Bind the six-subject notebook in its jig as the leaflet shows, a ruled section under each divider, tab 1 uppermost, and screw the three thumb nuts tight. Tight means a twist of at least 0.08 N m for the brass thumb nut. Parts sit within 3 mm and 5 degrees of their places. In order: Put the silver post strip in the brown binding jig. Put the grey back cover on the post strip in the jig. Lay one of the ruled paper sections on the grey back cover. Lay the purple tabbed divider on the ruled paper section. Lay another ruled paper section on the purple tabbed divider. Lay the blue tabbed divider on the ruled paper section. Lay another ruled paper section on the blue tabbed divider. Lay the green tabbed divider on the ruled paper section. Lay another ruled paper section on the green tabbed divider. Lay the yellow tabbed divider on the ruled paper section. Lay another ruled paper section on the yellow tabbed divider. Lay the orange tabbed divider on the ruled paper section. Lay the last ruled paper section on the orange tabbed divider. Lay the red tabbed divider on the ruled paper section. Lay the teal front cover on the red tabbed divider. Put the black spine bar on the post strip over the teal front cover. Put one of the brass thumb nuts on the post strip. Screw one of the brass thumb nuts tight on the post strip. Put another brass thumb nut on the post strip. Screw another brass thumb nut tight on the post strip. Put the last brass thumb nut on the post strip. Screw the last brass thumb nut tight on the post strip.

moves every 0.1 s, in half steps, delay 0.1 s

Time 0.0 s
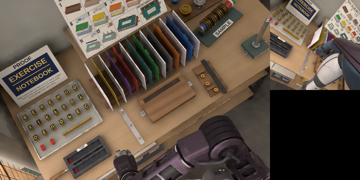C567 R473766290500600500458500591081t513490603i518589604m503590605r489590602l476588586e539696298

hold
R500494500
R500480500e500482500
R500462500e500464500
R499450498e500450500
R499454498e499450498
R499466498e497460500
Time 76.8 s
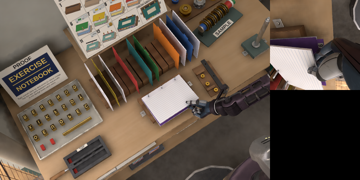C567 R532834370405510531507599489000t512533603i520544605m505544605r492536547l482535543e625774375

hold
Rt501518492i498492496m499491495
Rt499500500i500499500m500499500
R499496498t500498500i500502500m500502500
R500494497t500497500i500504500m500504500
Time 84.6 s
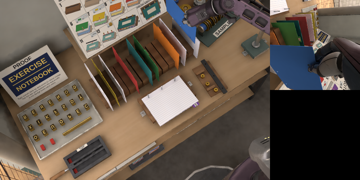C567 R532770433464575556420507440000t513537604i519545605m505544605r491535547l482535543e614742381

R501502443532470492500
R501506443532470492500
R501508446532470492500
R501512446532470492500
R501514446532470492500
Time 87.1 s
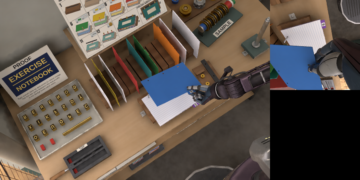C567 R532807374409519537511596476000t513537604i519545605m505544605r491536547l482535543e629755376

R500584474515486496500e478540505
R499564483510492497500
R500544490
R499522496503498500500
R500510497
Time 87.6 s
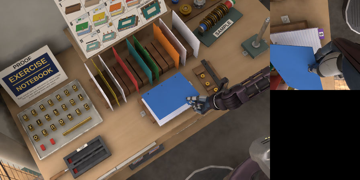C567 R532822370407519531515598485000t513537604i519545605m505544605r491536547l482535543e624764377

hold
hold
hold
R499512498507502505500
R500524500513502510500
R502528499512500511500
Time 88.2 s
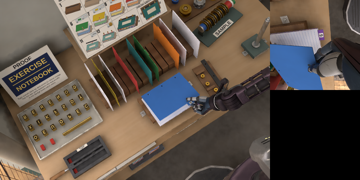C567 R532823370407518531514598486000t513537604i519545605m505544605r491536547l482535543e624765377

R502520499t504535478i496481490
R500510497501496502500
R499506498500494500500
R499502498500502500500
R499502498502512499500
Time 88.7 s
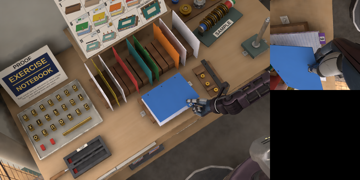C567 R532828370405511530509599492000t512537604i520545605m505544605r491536547l482535543e625769376

R498500497499510496500
R497500500497500492500
R497508500494494492500
R497520500493496495500
R497528500
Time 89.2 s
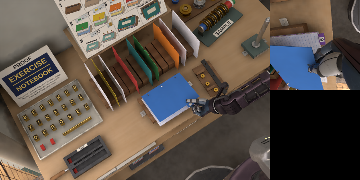C567 R532828370407515533512599490000t512537604i520544605m505544605r491536547l482535543e624769377

R499530498496500498500
R500520500
R499510498499500498500
hold
hold
